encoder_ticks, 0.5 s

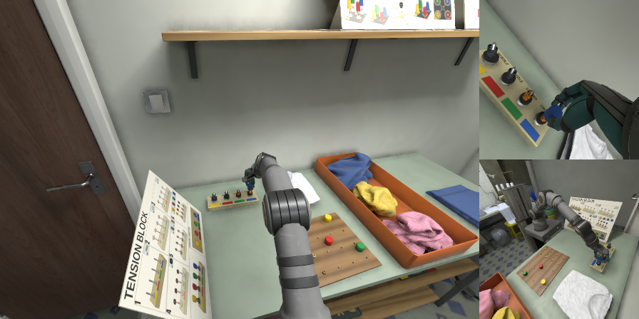R joints 7 47 -9 65 28 34 -33, 666 -91 890, 0 0 -100, 100 6 0, 19, tips 9 22 104, 20 53 105, 4 56 106. Torso joints 491. Base. Camera 25 135 1483, 80 -22 -56, -27 -96 0
2131,2587,1947,2792,2367,2440,1667,19,9,22,104,20,53,105,4,56,106,491,0,0,2048

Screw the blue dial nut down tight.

1805,2719,1497,2733,2270,2554,2471,4,18,49,94,18,41,101,4,42,100,491,0,0,2048
